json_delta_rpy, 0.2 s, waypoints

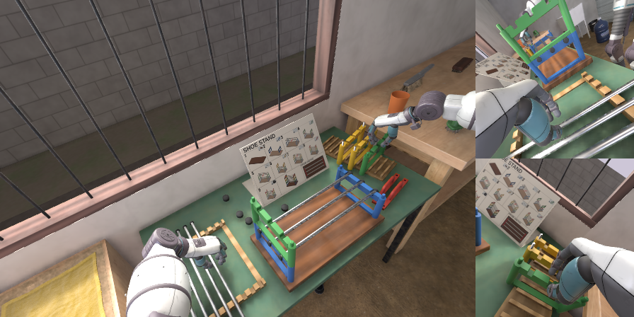R 679 -467 145, 3 0 -100, 98 20 3, 19, tips 21 38 153, 34 78 155, 9 78 154. L 666 407 48, 0 -4 -100, 0 100 -4, 17, tips 21 -39 153, 34 -77 155, 9 -77 154. Base. Camera 211 444 918, 68 -30 -67, -51 -85 -13

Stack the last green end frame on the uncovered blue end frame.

{"right": {"position": {"x": 0.5, "y": -0.5, "z": -15.1}, "thumb": {"thumb_x": 0.1, "thumb_y": -0.1, "thumb_z": 0.0}, "index": {"index_x": 0.0, "index_y": -0.8, "index_z": 0.0}, "middle": {"middle_x": 0.0, "middle_y": -0.1, "middle_z": 0.0}}, "left": {"position": {"x": -0.3, "y": 0.6, "z": -13.1}, "rotation": {"roll": 0.1, "pitch": 0.0, "yaw": 0.0}, "thumb": {"thumb_x": -0.1, "thumb_y": -0.3, "thumb_z": -0.1}, "index": {"index_x": 0.0, "index_y": 0.3, "index_z": -0.4}, "middle": {"middle_x": -0.5, "middle_y": 0.2, "middle_z": 0.0}}, "base": {"forward": 0.0, "left": 0.1, "turn_left": 0.0}}
